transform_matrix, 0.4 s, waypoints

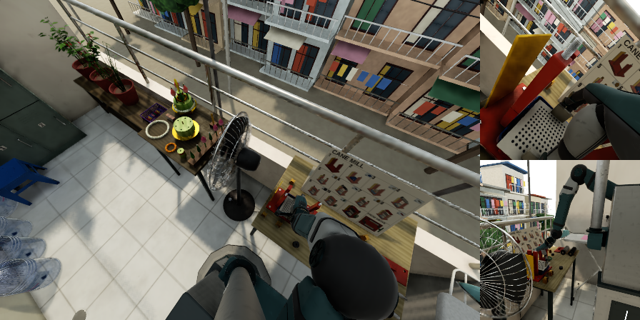R 13 530 80, -1 0 -100, -5 100 0, 92, tips 15 -7 124, 21 101 125, 4 100 125. Base. Head 125 61. Camera -98 227 895, -28 40 -87, 82 57 0
matrix: -0.999 -0.052 -0.006 0.013 -0.052 0.999 0.004 0.530 0.006 0.004 -1.000 0.080; gripper: 0.092; thumb: 0.015 -0.007 0.124; index: 0.021 0.101 0.125; middle: 0.004 0.100 0.125
base: 0.000 0.000 0.000
head: 2.182 1.064

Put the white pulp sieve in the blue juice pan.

matrix: -0.999 -0.039 -0.021 0.013 -0.039 0.999 0.008 0.546 0.020 0.009 -1.000 0.077; gripper: 0.078; thumb: 0.015 0.008 0.126; index: 0.021 0.091 0.127; middle: 0.004 0.095 0.125
head: 2.180 1.064
